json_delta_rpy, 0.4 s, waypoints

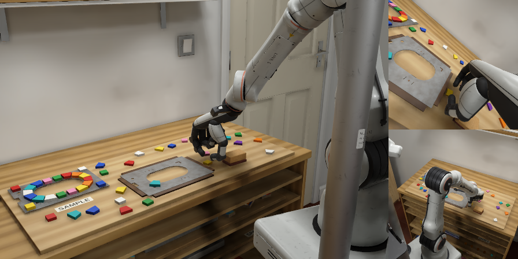R 560 139 30, 0 0 -100, 93 36 0, 15, tips 24 41 154, 24 93 157, 9 62 105, -14 57 94, -30 56 84. Base. Camera -536 608 550, 88 -34 -33, -36 -93 -1

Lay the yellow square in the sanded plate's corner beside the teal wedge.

{"arm": {"position": {"x": 0.0, "y": -0.1, "z": -22.2}, "rotation": {"roll": -0.1, "pitch": 0.1, "yaw": 0.5}, "thumb": {"thumb_x": 0.0, "thumb_y": -0.1, "thumb_z": 0.0}, "index": {"index_x": -0.1, "index_y": -0.4, "index_z": 0.2}, "middle": {"middle_x": 0.0, "middle_y": 0.1, "middle_z": -0.1}, "ring": {"ring_x": 0.0, "ring_y": 0.1, "ring_z": 0.2}, "little": {"little_x": 0.3, "little_y": 0.0, "little_z": -0.3}}, "base": {"forward": -0.2, "left": 0.0, "turn_left": 0.0}}
